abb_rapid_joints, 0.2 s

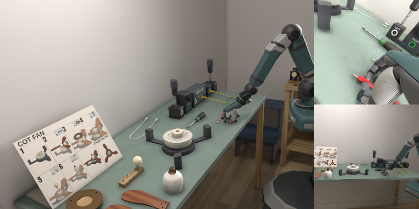R joints -15 15 136 -10 25, 496 146 -4, 2 27 -96, 100 -9 -1, 0, tips 18 35 105, 19 55 107, 6 43 71. Torso joints 484. Base. Camera 463 1680 746, 27 -89 -37, -96 -25 -10
MoveAbsJ [-15.0,15.1,135.9,-10.4,25.3], vmax, fine, tool0;
g_MoveTo 0.0;
Set_thumb [18.1,35.1,105.1];
Set_index [19.0,55.0,106.8];
Set_middle [6.2,43.4,71.2];
Set_torso [484.0];
Set_base [0.0,0.0,0.0];

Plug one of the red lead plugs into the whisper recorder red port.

MoveAbsJ [-15.0,13.5,135.8,-8.8,25.4], vmax, fine, tool0;
Set_thumb [18.1,41.1,103.1];
Set_index [20.0,48.0,103.8];
Set_middle [6.2,43.3,68.9];
